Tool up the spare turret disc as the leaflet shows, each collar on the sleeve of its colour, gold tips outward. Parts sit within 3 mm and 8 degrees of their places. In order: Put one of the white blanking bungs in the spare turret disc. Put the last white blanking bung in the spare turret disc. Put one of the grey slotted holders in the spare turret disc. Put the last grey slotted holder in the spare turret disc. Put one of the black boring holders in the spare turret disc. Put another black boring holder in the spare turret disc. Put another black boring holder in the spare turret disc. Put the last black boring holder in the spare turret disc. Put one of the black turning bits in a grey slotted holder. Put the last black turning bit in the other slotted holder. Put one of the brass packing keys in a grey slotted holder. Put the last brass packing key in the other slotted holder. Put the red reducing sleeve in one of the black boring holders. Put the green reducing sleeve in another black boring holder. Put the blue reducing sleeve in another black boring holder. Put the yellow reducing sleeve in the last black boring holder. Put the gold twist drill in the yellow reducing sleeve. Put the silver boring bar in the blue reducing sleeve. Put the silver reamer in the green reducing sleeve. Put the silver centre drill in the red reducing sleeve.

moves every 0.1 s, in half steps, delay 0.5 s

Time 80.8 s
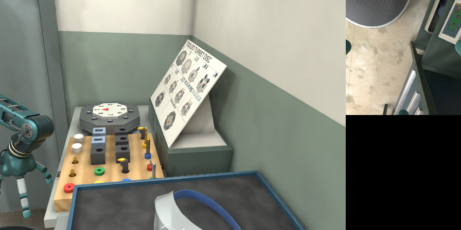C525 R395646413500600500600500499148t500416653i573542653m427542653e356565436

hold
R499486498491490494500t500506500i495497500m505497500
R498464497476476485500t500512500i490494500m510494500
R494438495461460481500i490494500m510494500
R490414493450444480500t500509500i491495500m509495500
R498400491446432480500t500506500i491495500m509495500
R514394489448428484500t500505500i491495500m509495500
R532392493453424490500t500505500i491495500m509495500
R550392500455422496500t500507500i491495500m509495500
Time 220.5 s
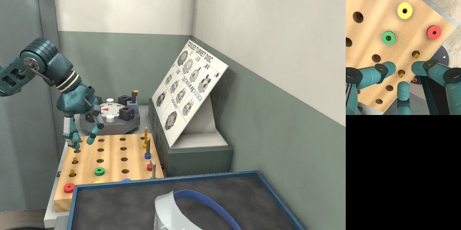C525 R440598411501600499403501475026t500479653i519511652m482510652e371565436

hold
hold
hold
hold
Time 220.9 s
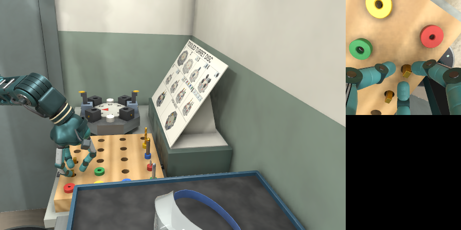C525 R436617409499600501402500479026t500479653i519511652m482510652e364566440

Rt500505500i496498500m504498500
hold
Rt500505500i496498500
Rt500505500i496498500m504498500
Rt500505500i496498500m504498500
Rt500505500i496498500m504498500
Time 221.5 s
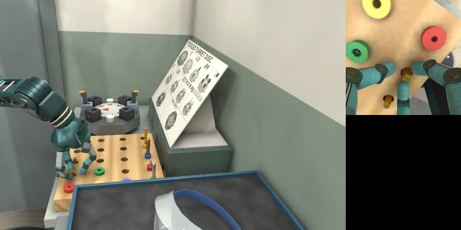C525 R436618409500600500402500479026t500479653i519511652m482510652e363566440

Rt500501500i499499500m501500500
Rt500503498i495497497m505497497
Rt500506496i489494494m510494494
Rt500511494i484491490m516491490
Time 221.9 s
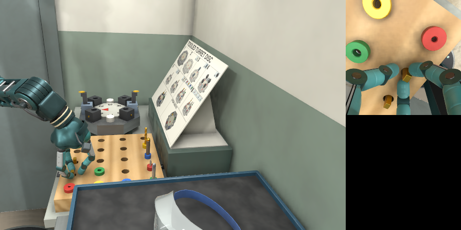C525 R436618409500600500402500479016t500485653i515509652m486508652e363566440

Rt500509495
Rt500506497
R500490500
R500474500
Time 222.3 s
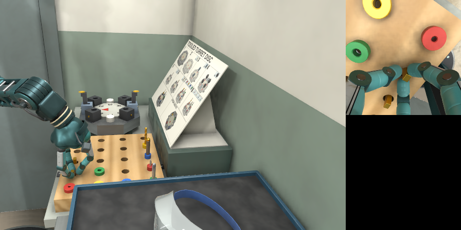C525 R436618409500600500402500479011t500489652i513508653m487507653e363566440

R500462500
R500460500i485492491
R500472500m515492491
R501488502i485492491m515492491
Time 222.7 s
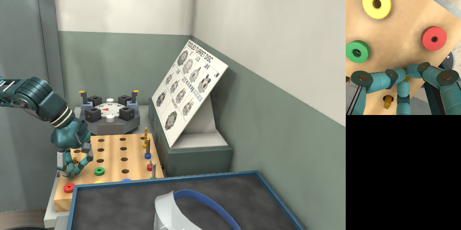C525 R436618409500600500402500479005t500495649i512507652m489507652e363566440

Ri485492491m515492491
R500498500t500504498i485492491m515492491
Ri485492491m516492491
R502482499i485492491m516492491
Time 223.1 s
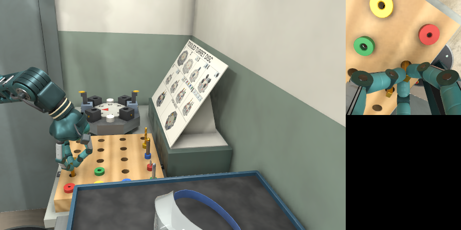C525 R436611409500600500402500479005t500495649i512507652m489507652e364566439

R502452499497496500500i484492491m516492491
R508424494484482499500t500504497i484492491m515492491
R513408488467460499500i484492491m516492491
R520420487457440502500i484492491m516492491
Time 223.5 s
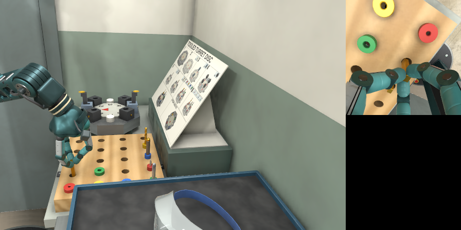C525 R436609409500600500402500479005t500495649i512507652m489507652e365566439

R527450493452428506500i484492491m516492491
R531476502452424506500t500504498i484492491m516492491
R534490512455422503500i484492491m516492491
R535496521459420505500i484492491m516492491
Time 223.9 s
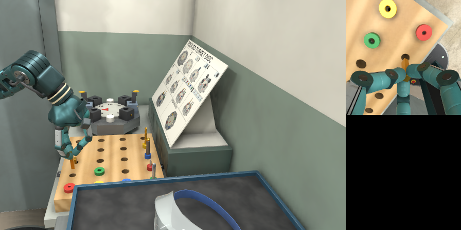C525 R437602409500600498403500476005t500495649i512507652m489506652e367566438

R539500529459418505500i484492491m516493491
R543502541462418503500i484493491m516493491
R542502551465416503500i484493491m516493491
R541500559465416503500i484493491m516493491
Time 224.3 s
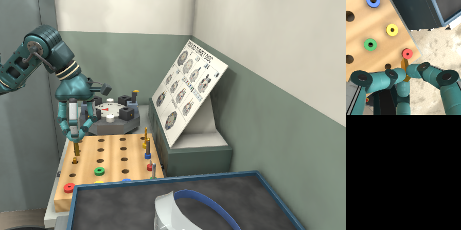C525 R443588406509592463429480433005t500495649i512507652m489506652e373565437

R538502569468416501500i484493491m516493491
R533502578470414500500i484493490m516493490
R529500586470414500500i484493490m516493490
R523500592472412499500i484493490m516493490
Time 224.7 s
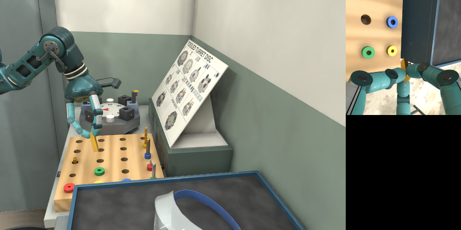C525 R452587411534579449478454414005t500494649i512507652m489506652e373565439

R518500599473412497500i484493491m516493491
R508500601475414496500i484493491m516493491
R499500606475412496500i484493491m516493491
R489500606475412496500i484493491m516493491
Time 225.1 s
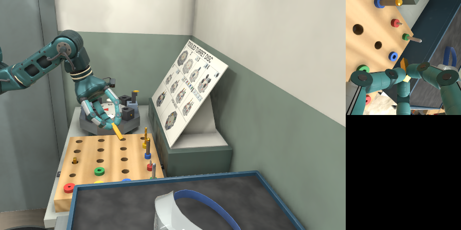C525 R462587426562568461531433432005t500494649i512507652m489506652e372565442

R480498604475412493500i484493491m516493491
R472498600477412492500i484493491m516493491
R463500597476412491500i484493491m516493491
R456500592476412491500i484493491m516493491
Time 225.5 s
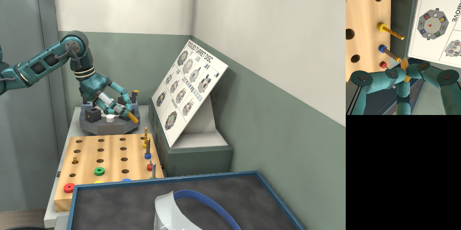C525 R466587448578562495560423479005t500494649i512507651m489506651e372566444

R449498585476412491500i484493491m516493490
R445498578476414488500i484493491m516493490
R442498570475414486500i484493491m517493490
R441498558474414485500i484494491m516494491
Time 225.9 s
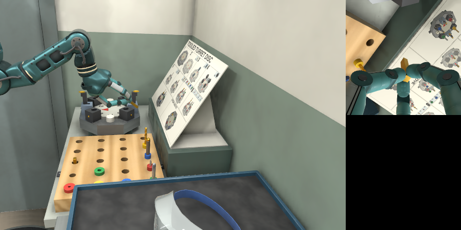C525 R463587469573562529556422527005t500495649i512507651m489506651e373565446

R441498548474414485500i484494491m516494491
R443498540473414483500i484494491m516494491
R445498530471416481500i484494491m517494491
R449498522470416480500t500503498i483494491m517494491
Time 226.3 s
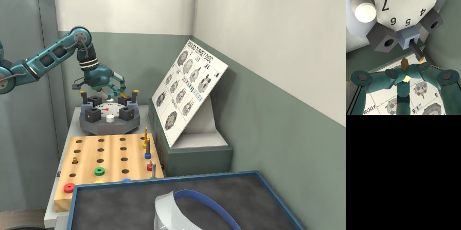C525 R451587492544567560511430570005t500495649i512507651m489506651e373565449

R456498515467416479500i483494491m517494491
R462498509466418478500i483494491m517494490
R468498501463420477500i483494491m517494490
R475498496462422479500i483494491m517494490
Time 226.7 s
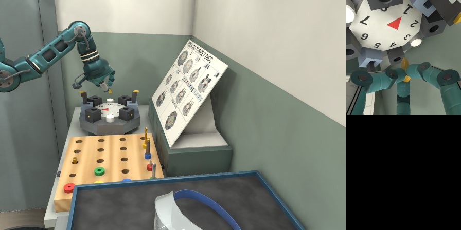C525 R440587503514576564463445574005t500495649i512507651m489506651e374565452

R481500491461422477500i483494491m517494491
R487510490466434481500i483494491m517494491
R493526490475454486500i483494491m517494491
R495528494485474494500i483494491m517494491
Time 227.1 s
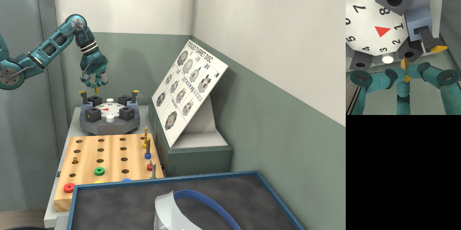C525 R428587507490591541413472540005t500494649i512507651m489506651e374564455

Ri483494491m517494491
Ri483494491m517494491
Ri483494491m517494490
R500500500500500500500i483494491m517494490
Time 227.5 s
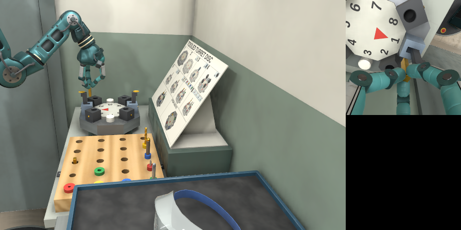C525 R423588505491599507401492491005t500494649i512507651m489506651e373564458

R500502500500498500500t500503499i483494491m517494490
R497504500500496503500i483494491m517494491
R494504499501494504500i483494491m517494491
R494504499501494504500i483494490m517494490
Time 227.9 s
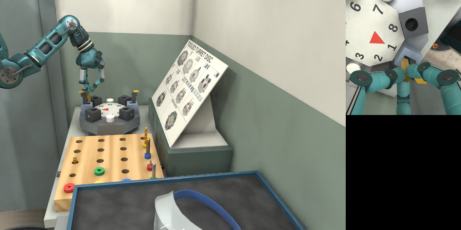C525 R423591504494600499402494480005t500494649i512507651m489506651e371564457

R497506500500496503500i483494490m517494490
R499508498i483494490m518494490
R499508498i483494490m517494490
R500510500i483494491m517494490
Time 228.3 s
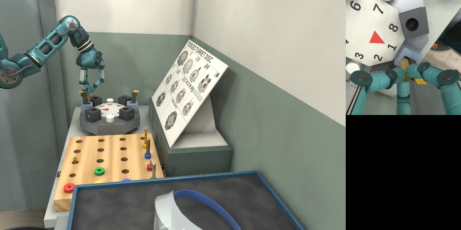C525 R423592504493600499403493479005t500494649i512507651m489506651e371565457

R500510500i483494491m517494490
R500510500i483495491m517494490
R500510500502500499500i483494490m517495490
R500510500500498497500i483494490m517495490
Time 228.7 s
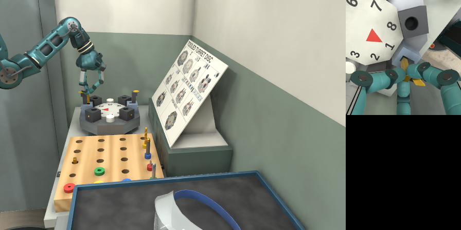C525 R422593504491600499403491476005t500494649i512507651m489506651e371565457

R500510500i483494490m517495490
R500508500500500497500i483495491m517495490
R500508500i483495491m517495490
R500510500i483495491m517495491
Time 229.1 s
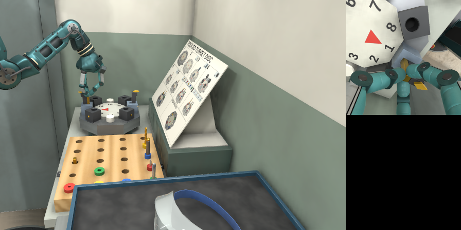C525 R422595504491600499403491476005t500494649i512507651m489506651e370565456

R500510500i483495491m517495491
R500510500i483495491m517495491
R500508500i483495491m518495491
R500508500i483494490m518494490
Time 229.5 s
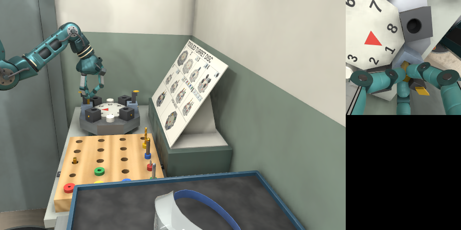C525 R422597504492600499403492475005t500494649i512507651m489506651e369565455

R500508500i483494490m518494490
Ri483495491m518494490
Ri483495491m518495490
Ri483495491m517495490
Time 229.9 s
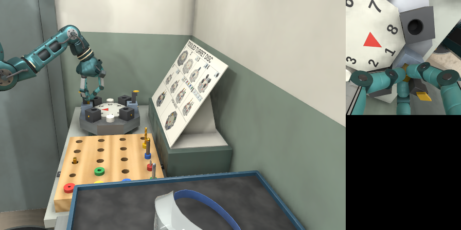C525 R422599504493600499403493475005t500494649i512507651m489506651e368565454

Ri483495491m518495490
Rt500501499i491497496m509497496
R499500498500502500500t500499500i499500500m500500501
Ri501500500m499500500
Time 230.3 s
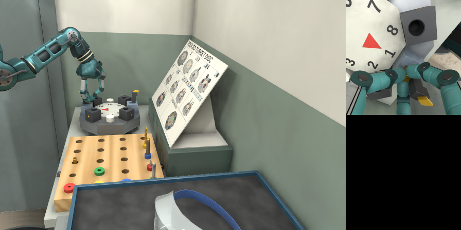C525 R422601504493600499403493475005t500494649i512507651m489506651e368565454

Rt500498500i501501499m499501499
Rt500498500i502501499m499501499
Rt500497500m498501499
R500488500t500491502i506503501m494503501
R500466500t500489502m494504501
R502448499502502499500t500490502i503502501m496503501
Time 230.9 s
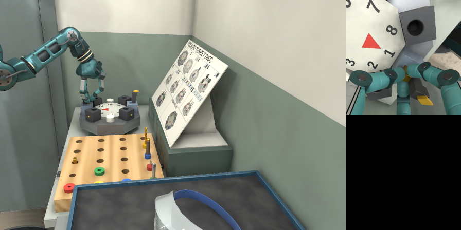C525 R422601504493600500403493476007t500493649i513507652m487507652e368565454

R506440495t500494502m499501501
R520446470500512500500
R544466432499528498500
R558484400500540497500
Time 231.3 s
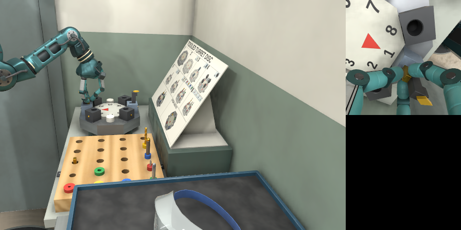C525 R422600504493600499403493476014t500489650i515509651m485509651e368565454

R556496384500546497500
R547500378500546497500
R534500375500546497500
R525500372499548496500
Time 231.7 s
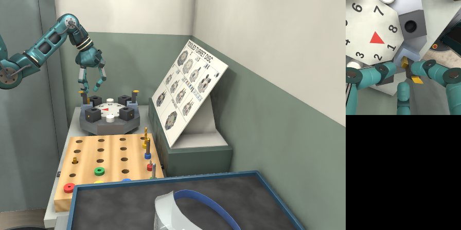C525 R424589501494600501402494480026t500479652i519511652m481511653e371565456

R513504373498548497500
R500512373496548498500
R490524373496548498500
R480544383496544498500
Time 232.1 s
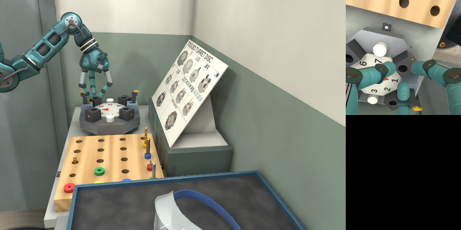C525 R435587477496600503401496512026t500479653i518511652m481511653e372565451

R472568399494540499500
R473588423493532500500
R478604449494522502500
R485598474496512501500
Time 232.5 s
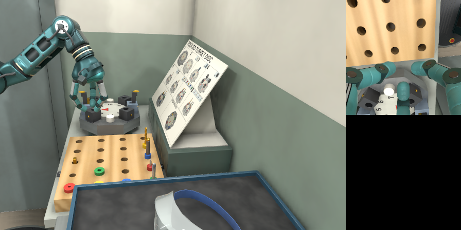C525 R438587450499600504411498546026t500479653i518511652m481511653e368566445

R492576489497506500500
R498548497
R500522500
hold
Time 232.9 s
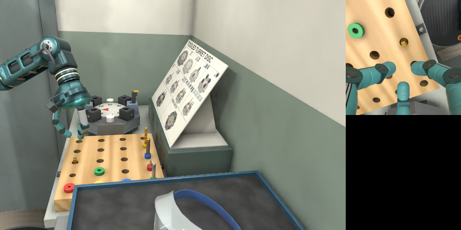C525 R432601427500600502429499570026t500479653i518511652m481511653e358567443

hold
hold
Rt500505500i496498500m505497500
hold
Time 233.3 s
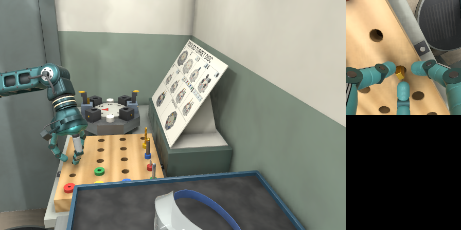C525 R430617424500600500433499575026t500479653i518511652m481511653e353566443

Rt500505500i496498500m505497500
Rt500505500i496498500m505497500
Rt500505500i496498500m505497500
Rt500501499i496498500m501499499
Rt500500499i496498500
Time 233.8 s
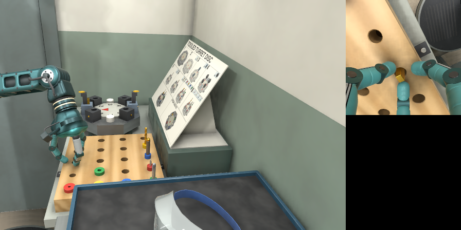C525 R430618424500600500433500575025t500480653i518510652m482510653e353566443

Rt500505498i498499499m506497497
Rt500510496i492496495m512493494
Rt500514494i487493492m517490491
R500490500t500515493i487493491m519489489
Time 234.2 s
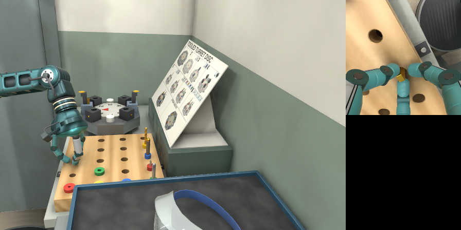C525 R430618424500600500433500575014t500485653i514508652m487508653e353566443

R500474500i491495494
R500462500t500512494i495497497m516491491
R500460500t500510495i497498498m513492493
R500470500m513492493
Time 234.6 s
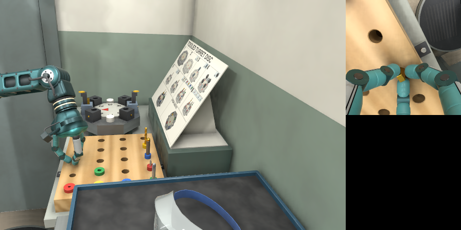C525 R430618424500600500433500575009t500486653i509505651m488507653e353566443

Rt500512494i495497497m515491491
Rt500513494i493496496m517490490
Rt500510495i496498498m513491493
Rm513491493
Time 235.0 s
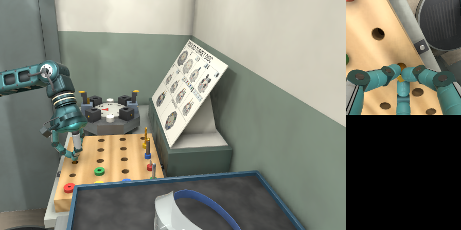C525 R430614424500600500433500575005t500487653i505503649m488507653e354566443

R501482502m513491493
R504450502m513491492
R514418509502498499500m513491492
R529398523502498496500t500511495i496497497m514490492
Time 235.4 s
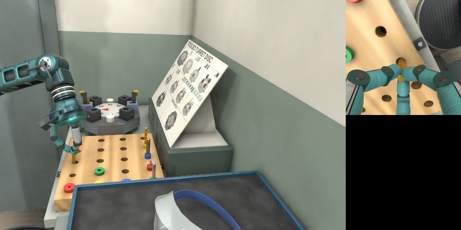C525 R430610424500600500433500574005t500487653i506503649m488507653e354567443

R548398544505498494500t500513494i494497496m515489491
R563412565508498497500t500514493i493496495m517488489
R572432584509498498500i492495495m518488489
R571456599509500498500m518488488
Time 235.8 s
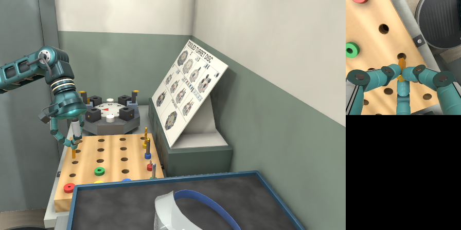C525 R431605424500600500433500575006t500487653i506503649m488507653e356567443

R564474610t500512494i495497497m515489491
R556488616504502499500t500510495i498499499m512490493
R546496623m512490493
R537498627503502500500t500511495i496498498m513489492
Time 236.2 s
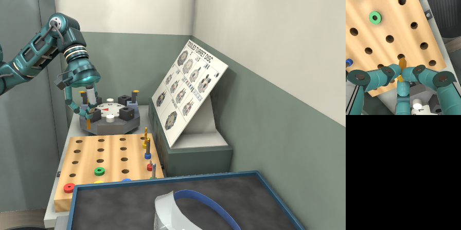C525 R442582435504600504432500573005t500487653i505503649m488507653e373565443

R526500630500502500500t499513493i494497496m515488490
R516500630t499514493i493496495m517487489
R505500631497500500500t499515492i492495495m517487488
R492498630494500499500i493496495m517487488
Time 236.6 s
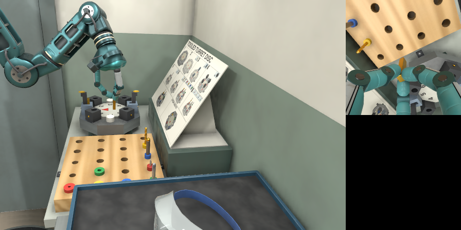C525 R456577459505600508433498574006t500487653i506503649m488507653e390560451

R486508615492500499500t499514493m517487489
R484524589494500499500t499514493i493496496m517487489
R489538556497500500500m517487489
R495544521t499514492m516487488
